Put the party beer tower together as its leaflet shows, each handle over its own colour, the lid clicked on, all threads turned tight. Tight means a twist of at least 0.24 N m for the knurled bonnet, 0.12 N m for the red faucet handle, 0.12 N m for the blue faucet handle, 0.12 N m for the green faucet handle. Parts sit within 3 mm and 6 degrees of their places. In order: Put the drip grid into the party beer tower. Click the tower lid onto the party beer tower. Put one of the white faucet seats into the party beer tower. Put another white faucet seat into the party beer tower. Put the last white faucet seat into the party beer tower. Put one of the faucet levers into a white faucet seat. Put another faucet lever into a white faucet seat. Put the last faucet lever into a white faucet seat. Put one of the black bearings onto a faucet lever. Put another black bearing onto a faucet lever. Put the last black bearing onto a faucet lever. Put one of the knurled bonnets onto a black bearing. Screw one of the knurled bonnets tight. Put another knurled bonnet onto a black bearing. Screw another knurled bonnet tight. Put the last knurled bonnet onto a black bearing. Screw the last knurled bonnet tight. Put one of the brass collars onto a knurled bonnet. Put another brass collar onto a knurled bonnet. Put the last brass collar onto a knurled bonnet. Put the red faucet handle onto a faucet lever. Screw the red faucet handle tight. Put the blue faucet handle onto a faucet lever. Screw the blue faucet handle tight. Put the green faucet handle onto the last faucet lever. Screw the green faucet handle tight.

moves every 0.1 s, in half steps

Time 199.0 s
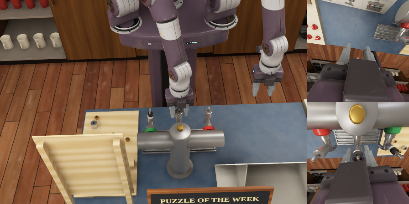C550 R512774460500600500404500473039e493657491 L588757468500600500400500501044e574640501

R498498504502384499500
R498498501500382500500
R498498501500384500500
R498500501502384499500
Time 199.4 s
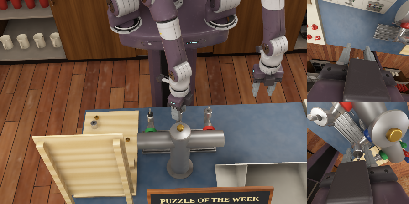C550 R512774460500600500460500408039e493657491 L588757468500600500400500501044e574640501

R497500502502384499500
R497498502500384500500
R497498502500384500500
R498498501500382500500
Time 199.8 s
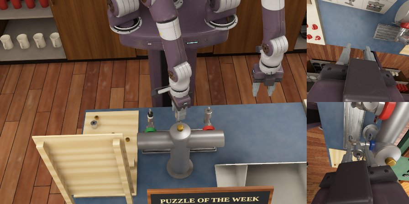C550 R511774460500600500546500411039e493657491 L588757468500600500400500501044e574640501

R498498501502384499500
R498498501502384499500
R498500501502384499500
R498500504499384498500
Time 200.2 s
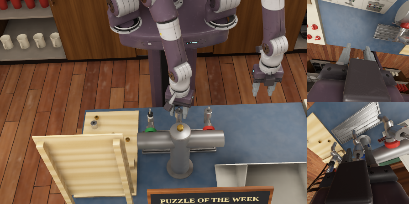C550 R512774460500600500598500479039e493657491 L588757468500600500400500501044e574640501

R498498504499392498500
R498498501500432500500
R498498501500474500461
hold
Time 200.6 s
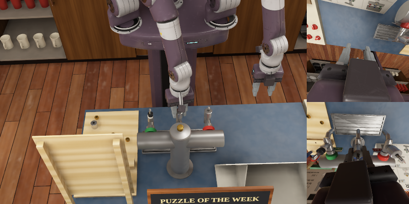C550 R512774460500600500598500521028e494657491 L588757468500600500400500501044e574640501

hold
hold
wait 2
R497498502500550500500
R497498502500598500500
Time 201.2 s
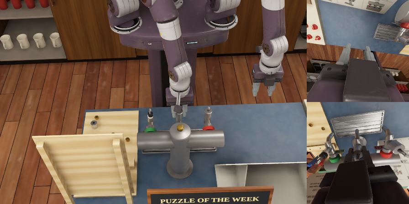C550 R512774460500600500600500495028e494657491 L588757468500600500400500501044e574640501

R497498502500614500500
R497498502498616501500
R497498502498616501500
R496498501498616501500
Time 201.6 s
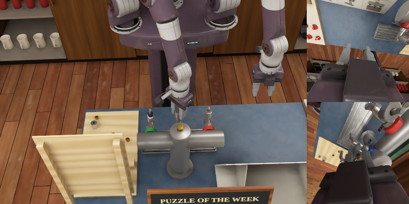C550 R512774460500600500560500420028e493657491 L588757468500600500400500501044e574640501

R496498501498616501500
R496498501498616501500
R496498501498616501500
R496498501498616501500
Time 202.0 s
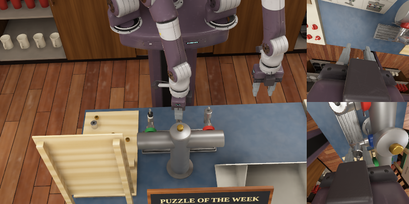C550 R512774460501600500476500403028e493657491 L588757468500600500400500501044e574640501

R496498501500616503500
R497498502500616503500
R497498502498616501500
R497498502498614501500
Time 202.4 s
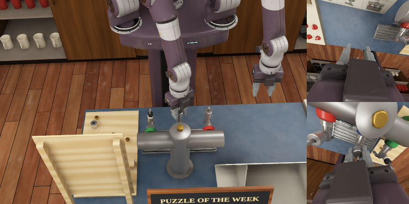C550 R512774460501600500410501456028e493657491 L588757468500600500400500501044e574640501

R495498504500616503500
R495498504500616503500
R495498504500616503500
R495498504500616503500
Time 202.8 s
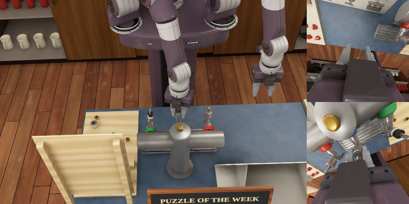C550 R512774460501600500409501542028e493657491 L588757468500600500400500501044e574640501

R497498502500616503500
R497498502500616503500
R497498502500616503500
R497498502500616503500e505498494 Le500500500
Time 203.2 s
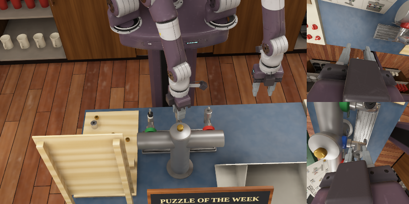C550 R512774460501600500474501597028e493657491 L588757468500600500400500501044e574640501

R497498502500618503500
R497498502500616503500
R497498502500616503500
R497498502498608501500
